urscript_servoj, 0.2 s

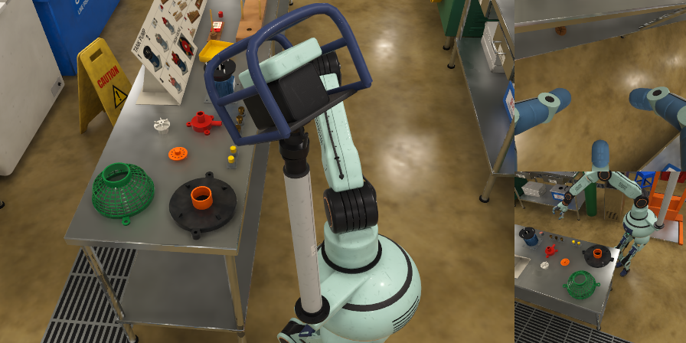R joints 33 42 82 18 14 44, 599 -402 946, 50 -31 -81, -11 -95 29, 61, tips 0 -39 147, 33 19 147, -33 19 147. Torso joints 283. Base. Camera -528 715 2169, 54 -44 -72, -67 -74 -5
servoj([0.5846, 0.7418, 1.4337, 0.3140, 0.2403, 0.7635])
rq_move(145)
set_thumb([0.000, -0.039, 0.147])
set_index([0.033, 0.019, 0.147])
set_middle([-0.033, 0.019, 0.147])
set_torso([0.283])
set_base([0.000, 0.000, 0.0000])

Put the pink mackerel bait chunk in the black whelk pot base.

servoj([0.5838, 0.7399, 1.4359, 0.3156, 0.2387, 0.7623])
rq_move(144)
set_base([0.018, -0.020, 0.0710])
